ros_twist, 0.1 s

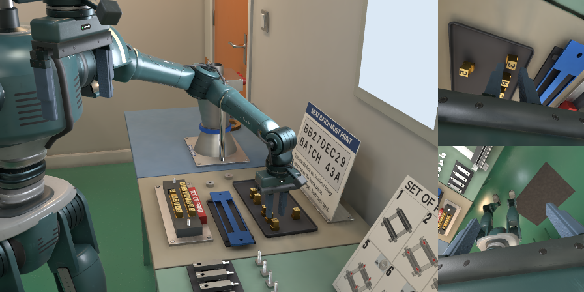R 369 -191 520, 0 0 -100, 0 -100 0, 110. L 457 411 58, -4 4 -100, -68 -73 0, 25. Base. Camera 887 -753 749, -42 82 -38, 89 46 0

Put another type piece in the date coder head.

right_twist: {linear: {x: 0.000, y: 0.000, z: 0.000}, angular: {x: 0.00, y: 0.00, z: 0.00}}
right_gripper: {position: 0.110}
left_twist: {linear: {x: 0.003, y: 0.000, z: -0.007}, angular: {x: -0.01, y: -0.06, z: 0.00}}
left_gripper: {position: 0.025}
cmd_vel: {linear: {x: 0.000, y: 0.000}, angular: {z: 0.00}}
